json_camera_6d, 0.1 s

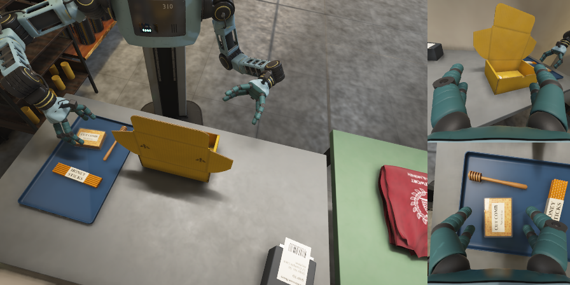R -453 -47 837, 34 54 77, -11 84 -53, 88, tips 19 -52 131, 19 53 131, -19 53 131, -19 -53 131. L 98 -123 849, -62 67 -40, -76 -64 11, 112, tips 19 66 131, 19 -66 131, -19 -66 131, -19 66 131. Base. Camera 1603, 9 -53 -85
{"right": {"position": [-0.453, -0.047, 0.837], "rotation": [0.932, -0.095, -0.350, -0.114, 0.839, -0.532], "gripper": 0.088, "thumb": [0.019, -0.052, 0.131], "index": [0.019, 0.053, 0.131], "middle": [-0.019, 0.053, 0.131], "ring": [-0.019, -0.053, 0.131]}, "left": {"position": [0.098, -0.123, 0.849], "rotation": [0.179, -0.373, -0.910, -0.763, -0.637, 0.111], "gripper": 0.112, "thumb": [0.019, 0.066, 0.131], "index": [0.019, -0.066, 0.131], "middle": [-0.019, -0.066, 0.131], "ring": [-0.019, 0.066, 0.131]}, "base": [0.000, 0.000, 0.000]}

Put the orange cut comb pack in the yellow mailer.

{"right": {"position": [-0.441, -0.027, 0.868], "rotation": [0.932, -0.096, -0.350, -0.114, 0.839, -0.533], "gripper": 0.083, "thumb": [0.019, -0.050, 0.131], "index": [0.019, 0.050, 0.131], "middle": [-0.019, 0.050, 0.131], "ring": [-0.019, -0.050, 0.131]}, "left": {"position": [0.098, -0.123, 0.849], "rotation": [0.179, -0.373, -0.910, -0.763, -0.637, 0.111], "gripper": 0.112, "thumb": [0.019, 0.066, 0.131], "index": [0.019, -0.066, 0.131], "middle": [-0.019, -0.066, 0.131], "ring": [-0.019, 0.066, 0.131]}, "base": [0.000, 0.000, 0.000]}
